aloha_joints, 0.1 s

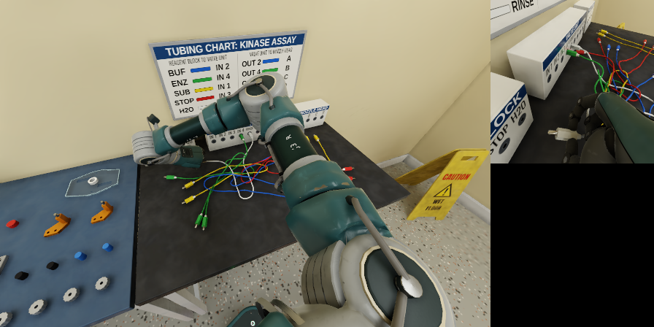R joints 98 31 -116 89 -112 98 1, 608 -215 47, 45 -10 -89, -36 -93 -7, 1, tips 17 36 106, 23 57 107, 7 46 62, -10 43 56, -22 42 51. Torso joints 661. Base. Head -41 46. Camera 116 -54 533, 52 -45 -72, -65 -76 0
[1.703, 0.540, -2.031, 1.561, -1.949, 1.704, 0.015, 0.01, 0.017, 0.036, 0.106, 0.023, 0.057, 0.107, 0.007, 0.046, 0.062, -0.010, 0.043, 0.056, -0.022, 0.042, 0.051, 0.661, 0.000, 0.000, 0.000, -0.707, 0.804]

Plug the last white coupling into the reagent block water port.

[1.674, 0.512, -2.036, 1.453, -1.962, 1.666, -0.036, 0.00, 0.020, 0.047, 0.099, 0.021, 0.046, 0.099, 0.007, 0.046, 0.062, -0.010, 0.043, 0.056, -0.021, 0.042, 0.051, 0.661, 0.000, 0.000, 0.000, -0.707, 0.804]
